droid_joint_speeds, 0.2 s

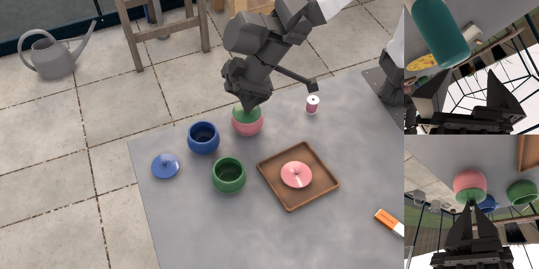R joints -3 3 114 34 92 3, 419 -323 896, 48 -6 -87, 12 99 -1, 10. L joints 7 -71 160 29 91 -43, 276 310 934, 88 -8 -47, 39 69 61, 75. Camera 601 196 1571, -8 -57 -81, -96 25 -8

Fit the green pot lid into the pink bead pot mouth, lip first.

[0.00, -0.11, 0.17, -0.19, 0.01, -0.01, 1.00, 0.00, 0.00, 0.00, 0.00, 0.00, 0.00, 0.00]
